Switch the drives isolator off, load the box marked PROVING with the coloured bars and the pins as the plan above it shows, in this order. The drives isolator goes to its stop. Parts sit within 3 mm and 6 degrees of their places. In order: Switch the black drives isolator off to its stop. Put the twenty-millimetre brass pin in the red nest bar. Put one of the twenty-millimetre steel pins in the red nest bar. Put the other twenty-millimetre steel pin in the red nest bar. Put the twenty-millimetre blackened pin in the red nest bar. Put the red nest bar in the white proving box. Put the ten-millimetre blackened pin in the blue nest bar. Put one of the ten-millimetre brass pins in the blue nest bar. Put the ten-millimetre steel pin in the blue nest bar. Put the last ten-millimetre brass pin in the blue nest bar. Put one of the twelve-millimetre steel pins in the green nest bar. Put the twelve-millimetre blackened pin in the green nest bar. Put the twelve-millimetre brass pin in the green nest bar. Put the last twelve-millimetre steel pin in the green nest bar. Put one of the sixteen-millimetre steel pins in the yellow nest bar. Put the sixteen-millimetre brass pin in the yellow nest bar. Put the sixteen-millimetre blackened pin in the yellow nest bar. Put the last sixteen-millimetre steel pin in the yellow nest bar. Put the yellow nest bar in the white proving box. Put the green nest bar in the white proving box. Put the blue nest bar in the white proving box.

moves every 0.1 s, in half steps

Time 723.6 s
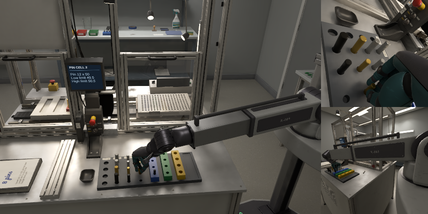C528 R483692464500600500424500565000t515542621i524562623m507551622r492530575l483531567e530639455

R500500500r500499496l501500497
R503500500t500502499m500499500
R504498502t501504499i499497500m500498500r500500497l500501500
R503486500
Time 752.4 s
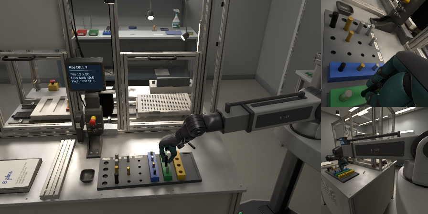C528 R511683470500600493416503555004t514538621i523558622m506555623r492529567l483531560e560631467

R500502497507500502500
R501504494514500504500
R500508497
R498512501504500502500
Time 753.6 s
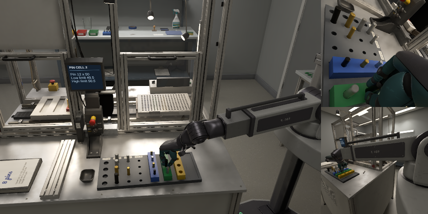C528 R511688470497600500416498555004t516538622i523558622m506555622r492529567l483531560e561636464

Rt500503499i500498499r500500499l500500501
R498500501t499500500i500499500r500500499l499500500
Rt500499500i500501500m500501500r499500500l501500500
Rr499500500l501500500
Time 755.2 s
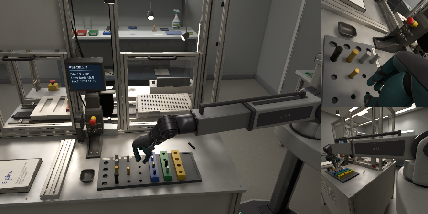C528 R481679464500600501416500555014t515532622i524562623m506562623r491531577l482532568e530628458

R432522488r500500501l500500503
R455522492
R478514498
hold
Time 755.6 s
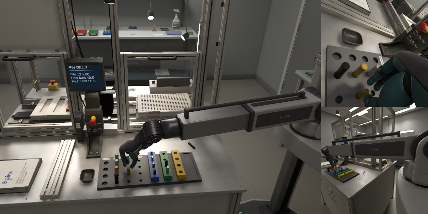C528 R470683462501600500416501555015t515532622i524563623m506562623r491532579l482532570e519631456

R500500500
hold
hold
hold
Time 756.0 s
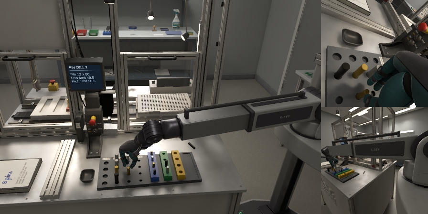C528 R470683462500600500416500555015t515532622i524563623m506562623r491532579l482532570e519631456

R498512501
R498524501t500502500i500497500m500498500
R498528501t500505500i500494499m500494500
R500526500t500505500
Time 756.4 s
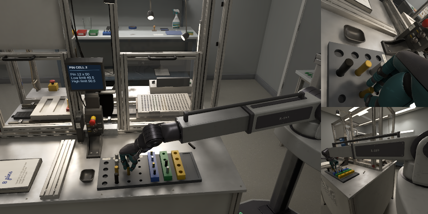C528 R470688462500600500416500555008t515535622i524559622m506559623r491532579l482532570e519635456

R500518500t500505500i500495499m500494500
Rt499500500i501500500
R498502501t500504498i500499500m500498499r500499498l501500500
Rt501509496i499497499m500497497r500499496l501499497
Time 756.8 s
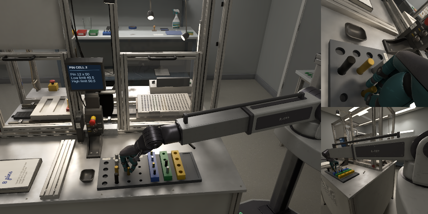C528 R470690462500600500416500555005t515536622i524557622m506556624r491531578l482532570e519637456

Rt501507497i499497499m500498498l502499496
Ri499496499m500497499r500499496
R500500500r500499496l501499496
Rr500499496
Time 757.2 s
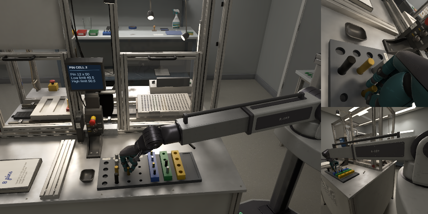C528 R470690462500600500416500555004t515537621i524557622m506556623r492530573l483531565e519637456

R500498500r500499496l501500497
R498484501t501507498r500499496l501500498
R503466503r500499496l501500498
R522452511m500497498r500499496l501500498
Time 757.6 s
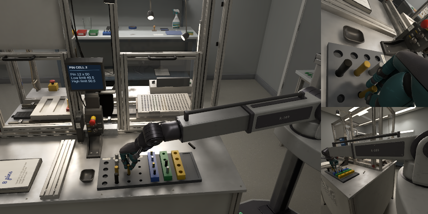C528 R470686462500600500416500555003t515537622i524557622m506556623r492529570l483530562e519634456

R545446521i499496499
R568450533r500500497l500501499
R582460539t501508498r500500497l500501499
R587468541t501509497i499495499m500496499r500500497l500501499
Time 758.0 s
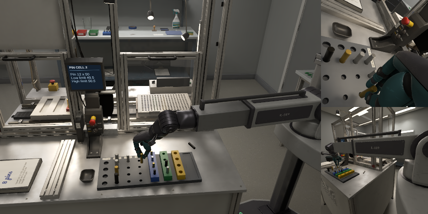C528 R484676468500600500416500555003t515537622i524557622m506555622r492529567l483531559e533625462

R589476541r500500497l501500499
R592484544502500499500r500500497l501500499
R588492542
R568510533
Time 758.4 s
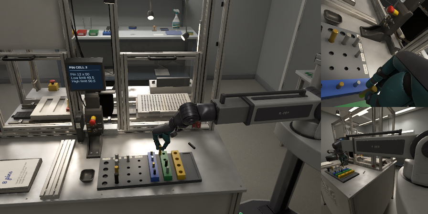C528 R506672478499600500416499555003t515538622i524556622m506555623r492528565l483531557e554622470

R543522522
R519518511
hold
hold
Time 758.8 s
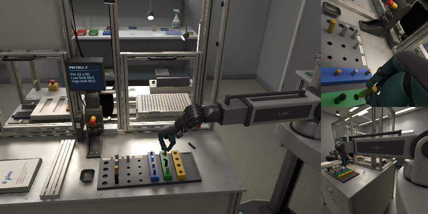C528 R510675480500600501416500555003t515538622i524556622m506555623r492528565l483531557e559624472

hold
R498518501
R497534503
R497534503
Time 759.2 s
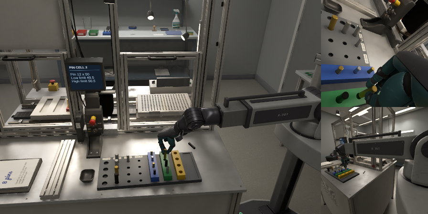C528 R510679480500600501416500555003t515538622i524556622m506555623r492528565l483531557e559627472

R498528501
R498528501
R497528500
R497518500
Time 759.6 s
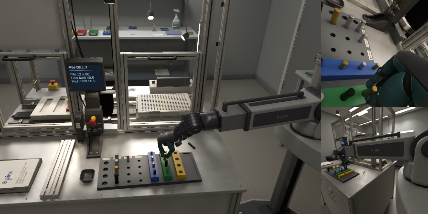C528 R509685480500600501416500555003t515538622i524556622m506555623r492528565l483531557e559632472

hold
hold
Rt501504498i499498499m500498499
R498500501t500499500i500499500m500499500r500500501
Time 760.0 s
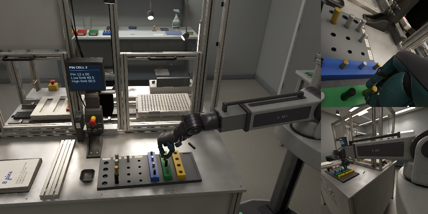C528 R509685480500600501416500555004t515537622i524556622m506555623r492528565l483531557e559633472

Ri500501500m500501500r500500501
Rr500500499
R500498500t500500499i500501501m500502500r500500499
R500494500t500499500i500502500m500502500
